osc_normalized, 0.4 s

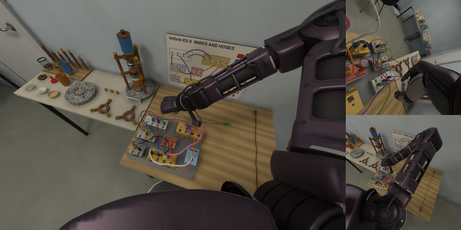R 422 -18 197, 38 -3 -93, 7 100 0, 15, tips 12 20 104, 13 59 106, 5 37 62, -8 34 55, -18 33 50. Base. Head -5 57. Camera 121 -8 648, 54 -4 -84, -8 -100 0

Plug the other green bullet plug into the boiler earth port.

[0.026, -0.440, 0.094, -0.007, -0.054, -0.435, 0.61, 0.000, 0.000, 0.000, 0.000, 0.000, 0.000, 0.000, 0.000, 0.000, 0.000, 0.000, 0.000, 0.000, 0.000, 0.000, 0.000, 0.000, 0.000, 0.000, 0.000]
